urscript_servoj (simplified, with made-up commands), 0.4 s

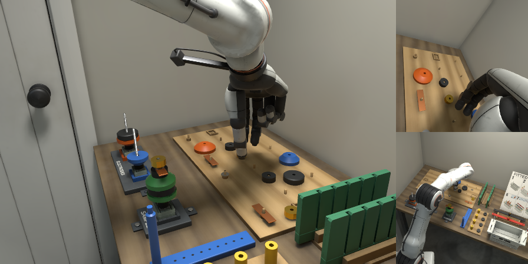R joints 31 27 88 26 56 -92, 677 -232 937, 0 0 -100, 92 39 0, 48, tips 21 32 177, 33 101 178, 9 101 178, -14 57 94, -30 55 84. Torso joints 453. Camera 155 -610 1228, 65 66 -38, 69 -72 -5
servoj([0.5441, 0.4770, 1.5382, 0.4486, 0.9857, -1.6125])
rq_move(165)
set_thumb([0.021, 0.032, 0.177])
set_index([0.033, 0.101, 0.178])
set_middle([0.009, 0.101, 0.178])
set_ring([-0.014, 0.057, 0.094])
set_little([-0.030, 0.055, 0.084])
set_torso([0.453])

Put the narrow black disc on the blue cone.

servoj([0.6230, 0.6749, 1.2408, 0.3739, 1.1321, -1.6611])
rq_move(164)
set_thumb([0.021, 0.031, 0.177])
set_index([0.033, 0.102, 0.178])
set_middle([0.009, 0.102, 0.177])
set_little([-0.030, 0.055, 0.085])
